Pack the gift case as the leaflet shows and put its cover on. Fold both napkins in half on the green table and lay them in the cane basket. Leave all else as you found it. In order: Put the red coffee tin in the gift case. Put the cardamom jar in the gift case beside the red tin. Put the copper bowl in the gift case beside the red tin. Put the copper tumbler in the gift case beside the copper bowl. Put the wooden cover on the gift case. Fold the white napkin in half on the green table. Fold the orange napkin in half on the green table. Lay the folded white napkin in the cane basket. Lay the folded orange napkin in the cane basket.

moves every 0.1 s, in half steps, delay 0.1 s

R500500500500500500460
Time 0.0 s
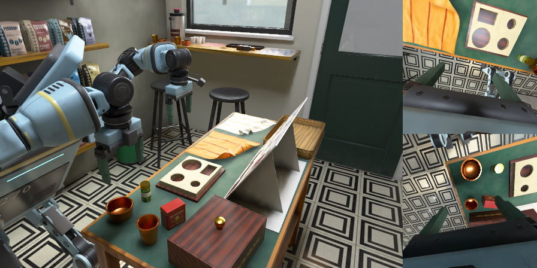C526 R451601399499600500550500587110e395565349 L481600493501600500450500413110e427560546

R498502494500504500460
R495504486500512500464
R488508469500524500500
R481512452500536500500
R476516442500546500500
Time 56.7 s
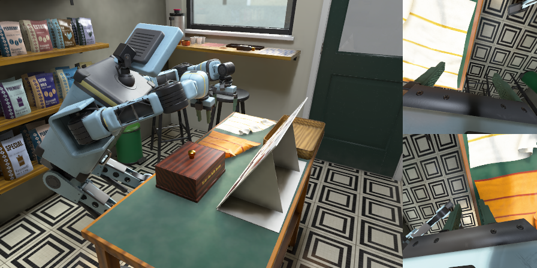C526 R507635561509598515587500450040e475577478 L535635611500600500413500550110e474598654

B517532491
B515530492
B514527493
B513525493
B511522494
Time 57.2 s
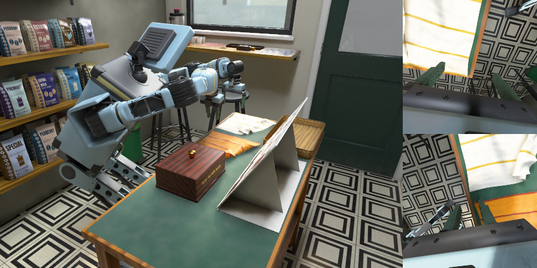C526 R518635572509598515585500448040e484577491 L548635621500600500415500552110e489598667

B510519495
B508516496
B507513496
B505510497
B503506498
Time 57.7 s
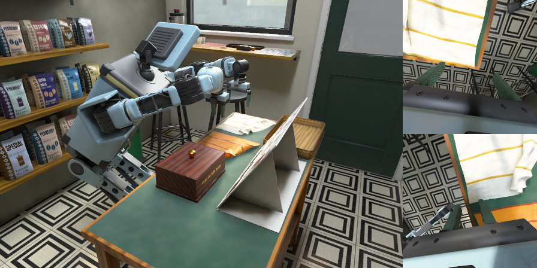C526 R525635578510598514584500446040e490577499 L556635627500600500416500554110e498598674

hold
hold
hold
hold
hold
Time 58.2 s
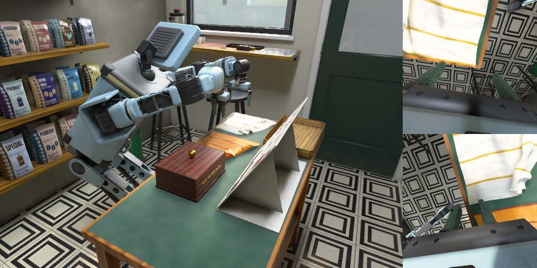C526 R525635579510598514584500446040e490577500 L556635627500600500416500554110e499598675

R500508498 L498506500500500500460
R500526496 L496520498500500500460
R498544496500498500500 L492536495500498500460
R498558494 L488550493500498500460
R499560492500498500500 L488552493500498500460
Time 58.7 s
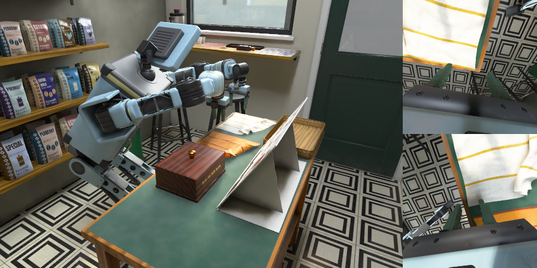C526 R525640578510598514584500446040e491580499 L556639627500600500416500554081e499599676

R499552492 L490542495
R498538496 L494528496498498500500
R500522498 L496514498
R500512500500498502500 L500506500
L502506500
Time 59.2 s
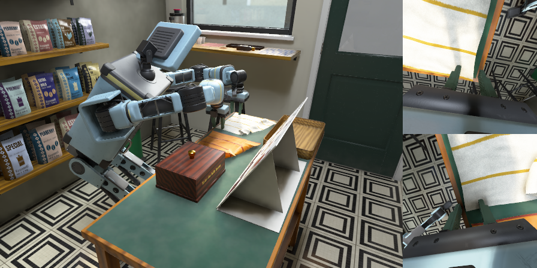C526 R525651577510598514585499447040e493585498 L553649625500600500415500552041e498604678

R500508500 L502508500
L500508500
L500506500
R500506500
hold
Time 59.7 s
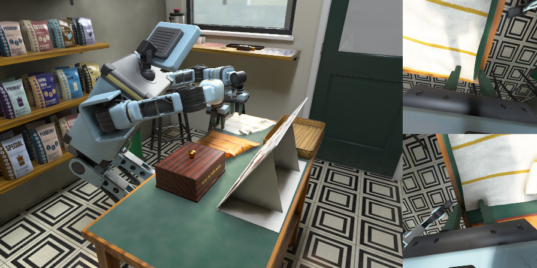C526 R525651577509599514585499448040e493585498 L553651625500600500415500552040e498604678

hold
L502502500
L502504500
L500506500
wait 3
R502506502500500502460 L500508498500500502460
hold
L498508498
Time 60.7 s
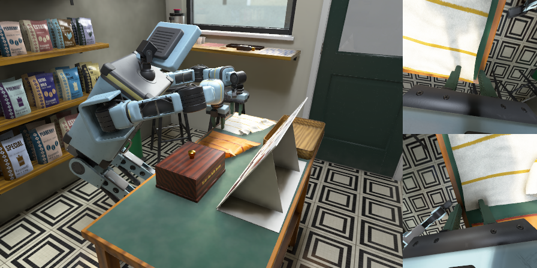C526 R525651577509599514585499448040e493585498 L553651625501600500415501552040e498605678

R498506504 L496508502502500502500
R496506506502500502500
R498504504 L498506502
R498490504 L498490502
R498476504 L498476502
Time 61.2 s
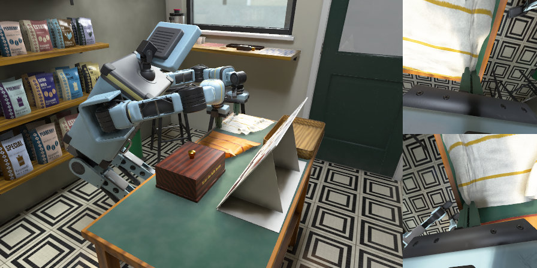C526 R526651577509598515585500447002e493585498 L554651625501600500415501552002e498605677

R498476502 L498478502
L500490500
hold
hold
hold
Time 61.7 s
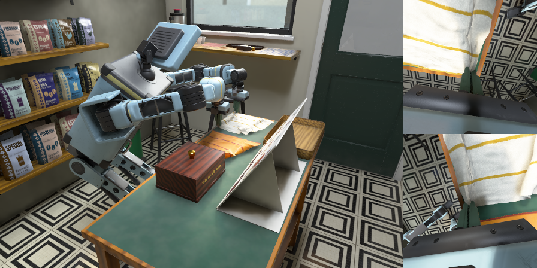C526 R525648577509598515585500448002e492584498 L553647625500600500415500552002e498603677

R504482496 L502484498
R509460493 L506462494
R515434489500498500500 L511434491500498500500
R519416487500496498500 L513416489500496500500
R517406487 L513406489e514452475
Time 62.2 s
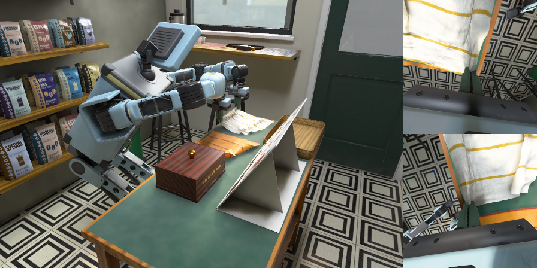C526 R527639576509598515585500448002e491580497 L555639624500600500414500552002e500600675

R517404487500498500500e485458507 L513404489502498500500e510434471
R515404489 L513402491502498500500e502422470
R513400493498498500500 L513402493500498500500e502432468
R510404495 L510404495e505448464
R510402497 L510402495e503448460
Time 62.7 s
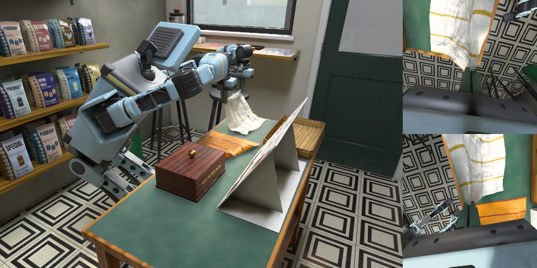C526 R531613572508599515587500450002e487569499 L558612621500600500413500550002e502583667

R508404495 L508404495e501444456
R508408497 L508408495e493434453
R506428496 L506428496e489438459
R504452498 L506452498e486456471
R504478500 L504476500
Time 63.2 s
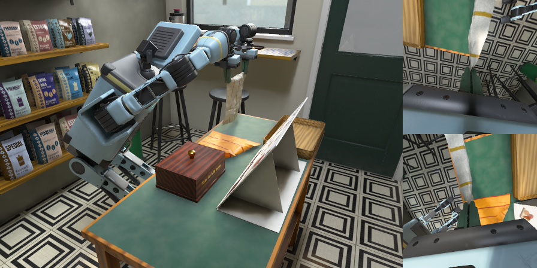C526 R533588571508599515587500450002e482560508 L560587620499600500413500550002e501567655

R504498500 L504496498
R510518495 L510518495
R521534488 L521536488
R538556479500500496500 L536558479498500496500
R552570472496500494500 L550574472496500494500
